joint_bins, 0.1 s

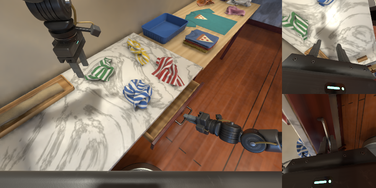R joints 49 63 -114 111 24 -7 -38, 434 -250 739, 58 64 -50, -34 -37 -86, 10. L joints 128 29 -116 115 -70 27 82, 474 215 1062, 0 0 -100, -100 1 0, 51. Torso joints 707. Base. Head 0 54. Camera 124 0 1393, 58 0 -81, 0 -100 0

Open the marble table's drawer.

127 129 128 128 128 129 128 0 128 128 128 128 128 128 128 118 128 128 128 128 128 128
